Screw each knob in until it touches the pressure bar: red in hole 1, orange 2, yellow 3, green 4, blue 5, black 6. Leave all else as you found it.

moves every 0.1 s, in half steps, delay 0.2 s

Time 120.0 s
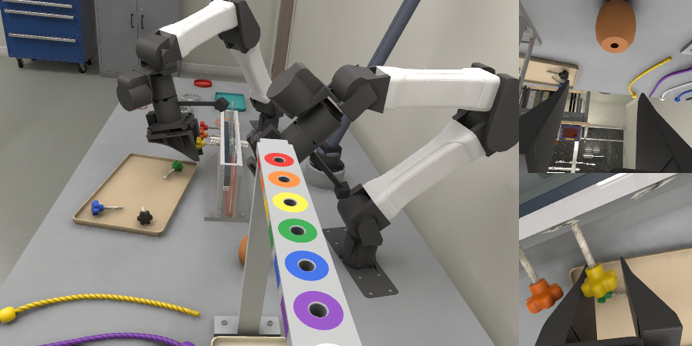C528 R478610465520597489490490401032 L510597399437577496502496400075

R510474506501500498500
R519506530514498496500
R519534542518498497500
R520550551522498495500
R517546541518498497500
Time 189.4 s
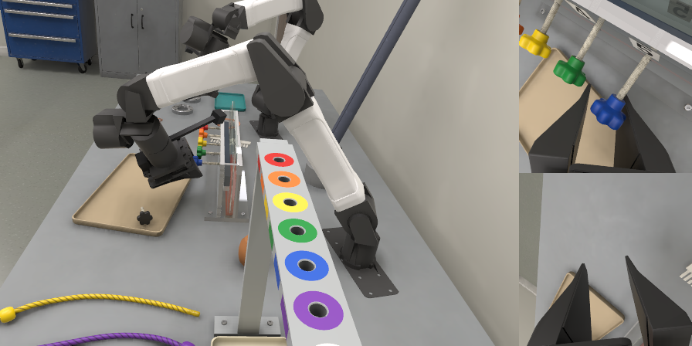C528 R453592527449585488569549553042 L478608452521578559544546423032

L528452442487502497500
L528442445
L522448456495500493500
L501466490508498497500
L481486523517498501500
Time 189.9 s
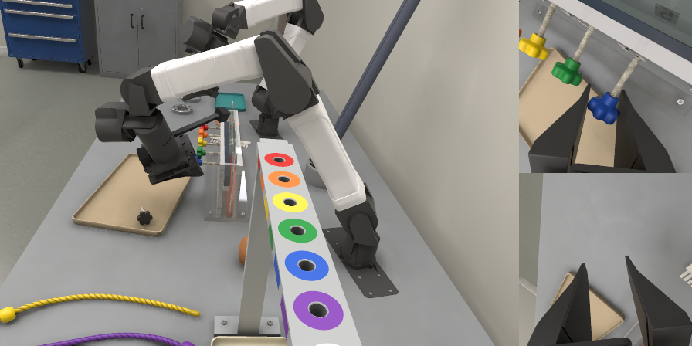C528 R453592527449585488569549553042 L479605448520581555543544421032

L476516543516498503500
L476542556
L480548551510500506500
L487544536508502506500
L507524501497504503500
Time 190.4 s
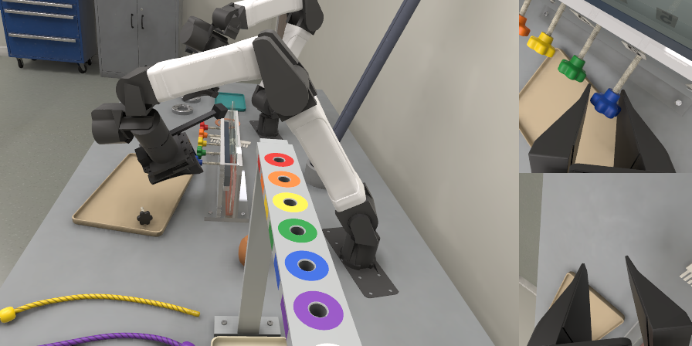C528 R453592527449585488569549553042 L478605450521578559545546423032

L526504470488504498500
L533474449485504495500
L532446441487504494500
L533434446
L533436452493502489500
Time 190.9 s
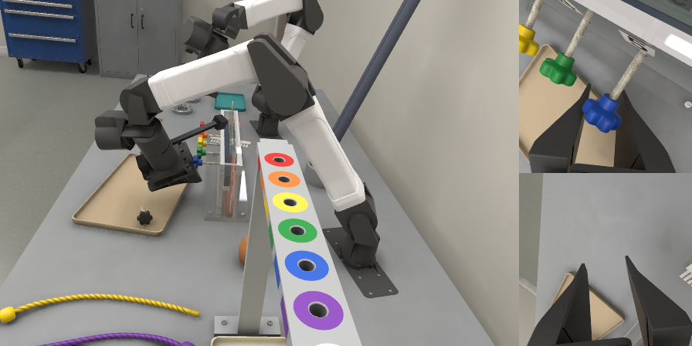C528 R453592527449585488569549553042 L478610449519581555542544421032

L532450456493500489500
hold
hold
hold
L506494505505502497500
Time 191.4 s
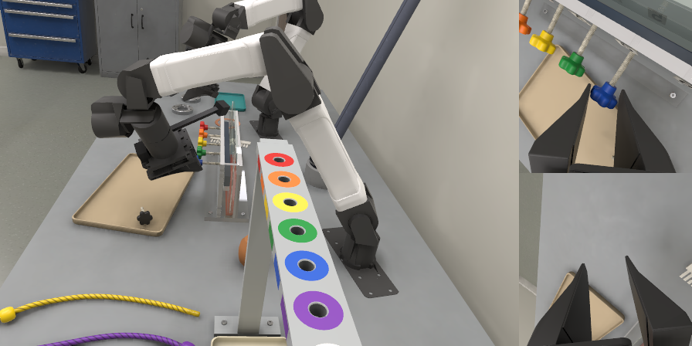C528 R453592527449585488569549553042 L478601446519580557544545422032

L489502538516500500500
L485526555517500501500
L485550561
L489556559510502503500
L495546543506504502500
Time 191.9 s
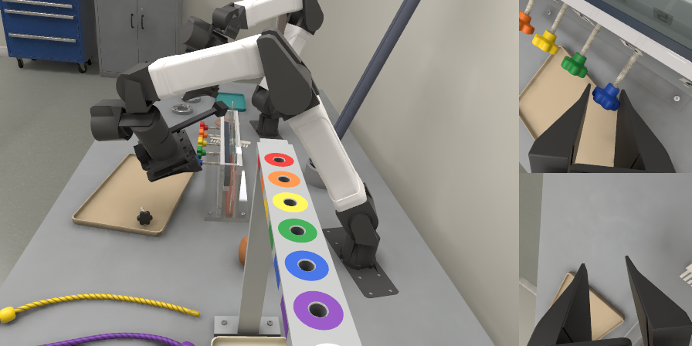C528 R453592527449585488569549553042 L478603449519578560545547424032

L514522502496504499500
L529502469488504495500
L533478449484504494500
L532454444485504493500
L531446445488502492500
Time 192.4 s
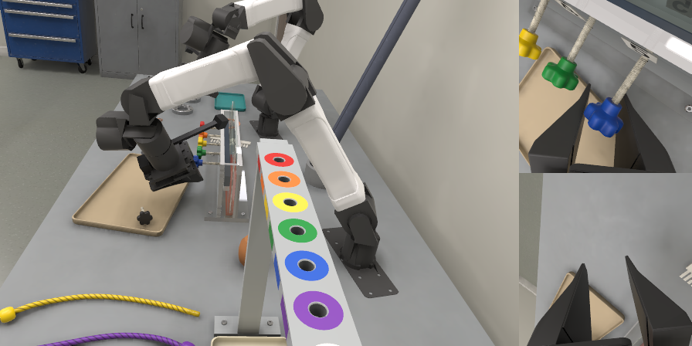C528 R453592527449585488569549553042 L479610450521579557544545422032

L525454458494502492500
L502468491507498495500
L482482527518498500500
L478510547517498501500
L480534554515498505500
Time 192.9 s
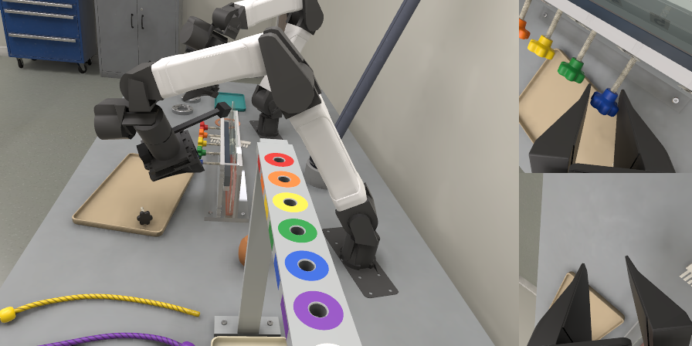C528 R453592527449585488569549553042 L479602448520579558544546423032

L484542552510500506500
L491540542506502505500
L506524508496504502500
L522508471488504498500
L527484450484504497500
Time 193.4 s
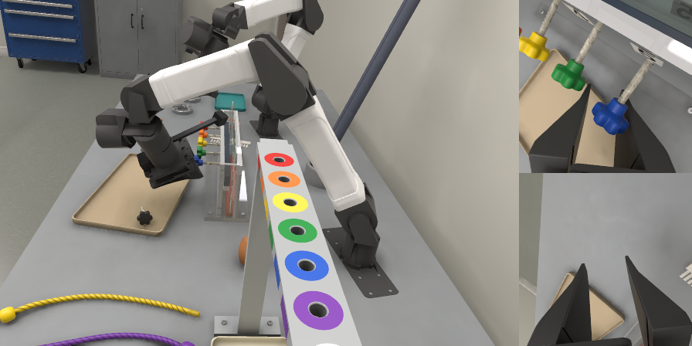C528 R453592527449585488569549553042 L478609452520578559544546423032

L527456441485504495500
L525448443488502492500
L519454456495500493500
L501470490507498498500
L482488524517496501500
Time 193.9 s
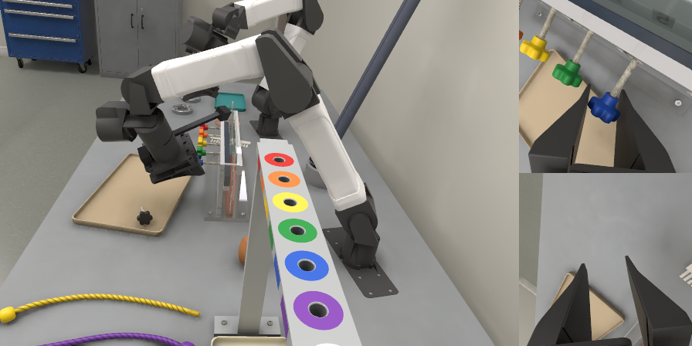C528 R453592527449585488569549553042 L479605448521580556543544421032

L478514541516498503500
L478536550515498505500
L484544544508500506500
L491540532503502505500
L509524502494504500500
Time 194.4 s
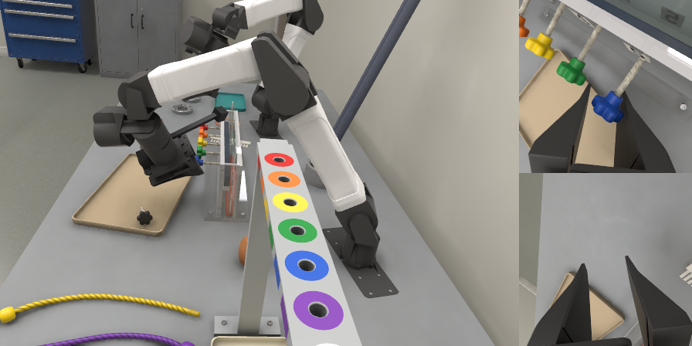C528 R453592527449585488569549553042 L478607451521577560545547424032

L527506468484504497500
L531482448483504496500
L531456442485504495500
L530446444
L523450454492500494500
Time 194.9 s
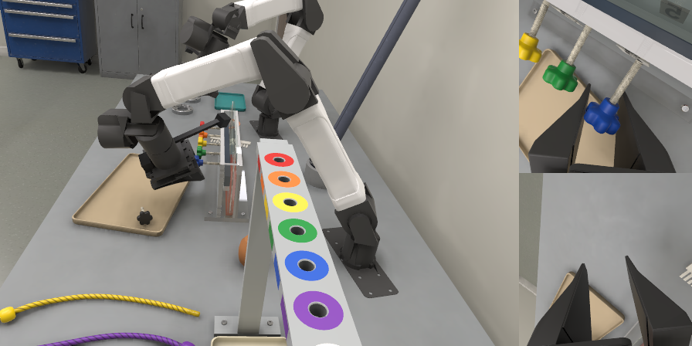C528 R453592527449585488569549553042 L479609450520580556543545421032

L502466491505498497500
L482486527516498500500
L479514543517498501500
L478538550
L484544547510500503500
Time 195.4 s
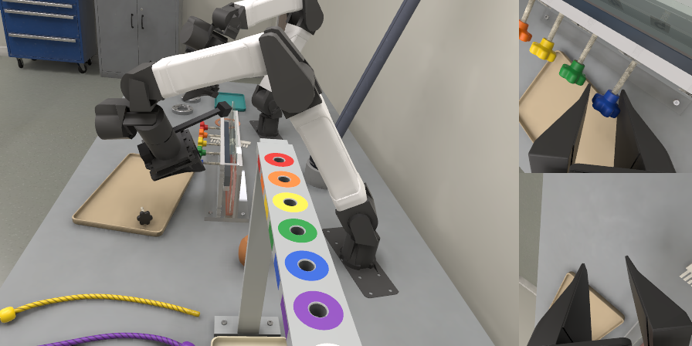C528 R453592527449585488569549553042 L479603449520578559544546423032

L491540535505502504500
L510522501494504500500
L525508464486504498500
L531482445483504496500
L532454441484502494500
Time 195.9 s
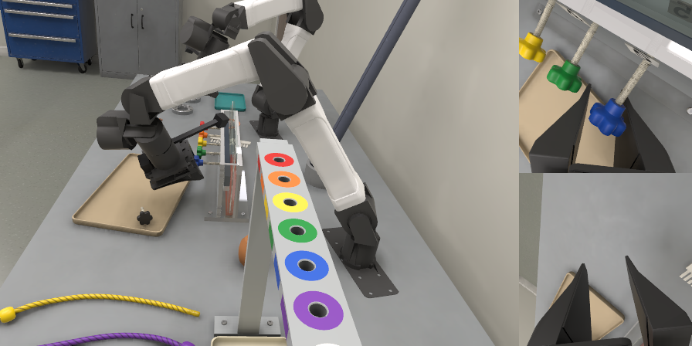C528 R453592527449585488569549553042 L479610451521579557543545422032

L529446441
L522452453492500494500
L501470493505500497500
L482488527516498500500
L478514544517498501500
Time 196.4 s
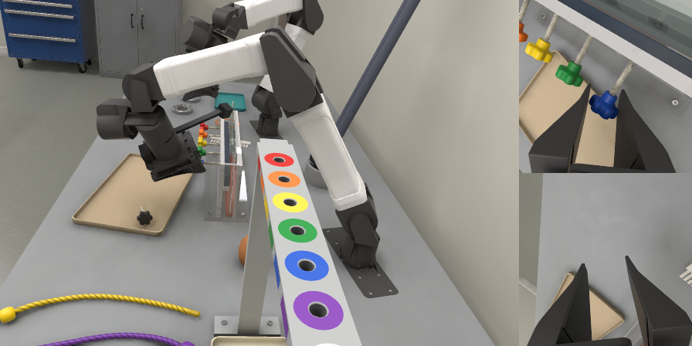C528 R453592527449585488569549553042 L480603448520580557543545422032

L476538553
L477546549510500506500
L484544537506502508500
L504524501496502505500
L523506470487504500500
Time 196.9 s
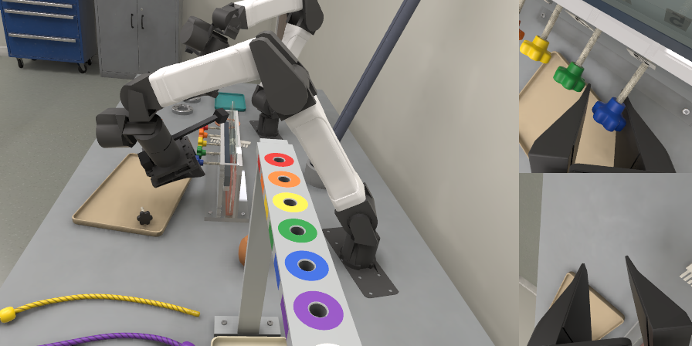C528 R453592527449585488569549553042 L479607452522578559545546423032

L527476450484504497500
L528452442484504497500
L528446445
L525454453491502492500
L524470460
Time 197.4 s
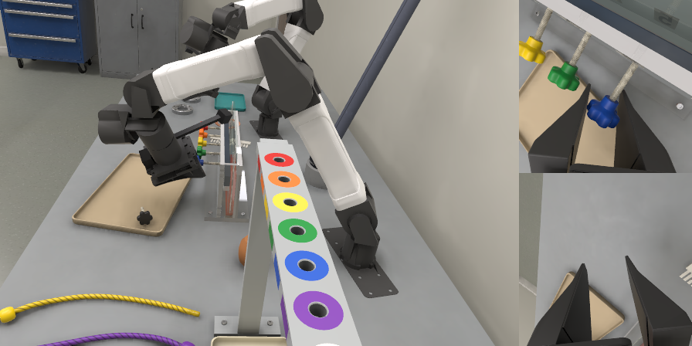C528 R453592527449585488569549553042 L480606449520581556543544421032

L521482466491502495500
hold
hold
L499492502503500497500
L478496532516498500500
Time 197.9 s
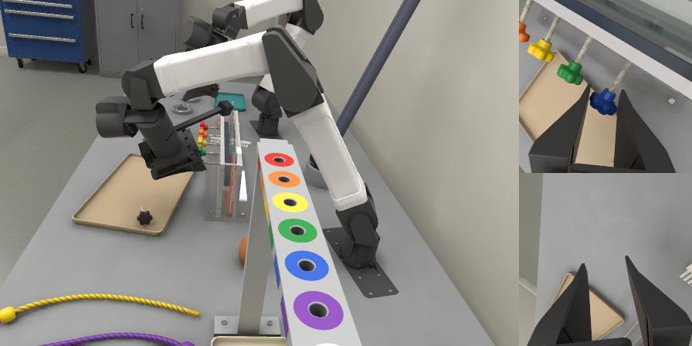C528 R453592527449585488569549553042 L480602447520580557543545422032

L473520548517498501500
L475542555515498505500
L476550553511500509500
L483544538506502508500
L504526501497502503500
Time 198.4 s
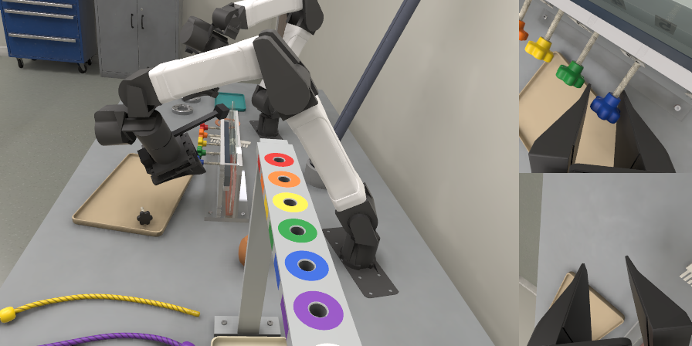C528 R453592527449585488569549553042 L479606451522578559545546423032

L523510470489504501500
L530486449484504500500
L531462439484504497500
L531452442
L524456457492500491500
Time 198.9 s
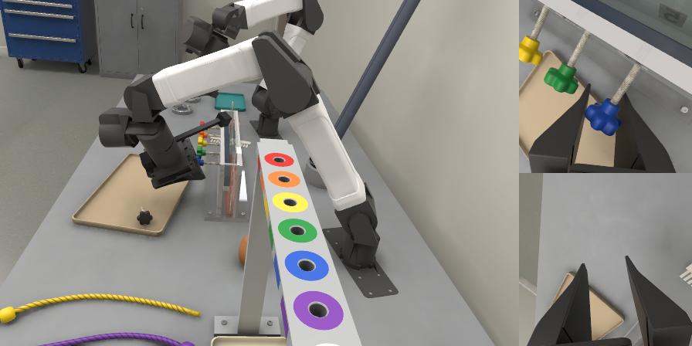C528 R453592527449585488569549553042 L480608449520580556542545421032

L501470490505498494500
L481484526517498501500
L476514543516500503500
L477538551
L481546547
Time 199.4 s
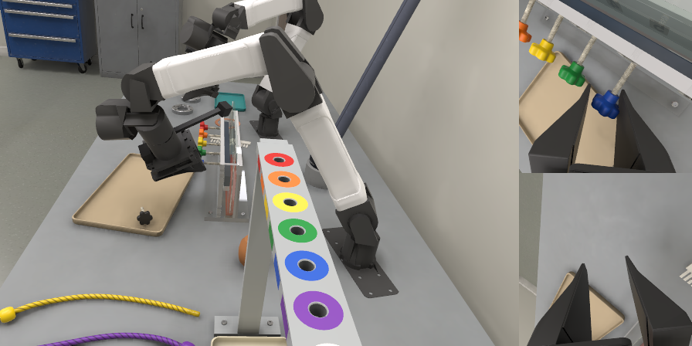C528 R453592527449585488569549553042 L480603449521578559545546423032

L489542535505502507500
L507524501495504503500
L527508465486504498500
L530482447483504496500
L528454440484502494500
